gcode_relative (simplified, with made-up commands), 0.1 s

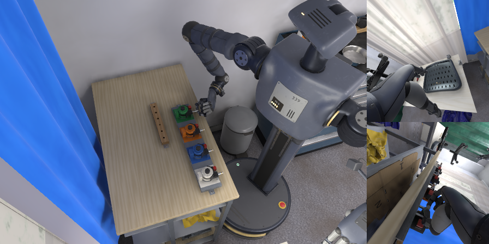R 184 -382 44, 88 -36 -30, 38 93 0, 1, tips 18 34 106, 19 56 108, 7 44 66, -10 41 59, -22 40 54. L 379 360 407, 0 0 -100, -100 0 0, 96, tips 15 12 123, 21 -106 124, 4 -106 125, -13 -107 122, -28 -104 102. Base. Camera 809 235 1199, -38 -43 -82, -75 66 0

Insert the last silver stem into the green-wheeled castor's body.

T1 G91 G1 X4.2 Y-1.9 Z0.0 A0.0 B0.0 C0.0 S0.5
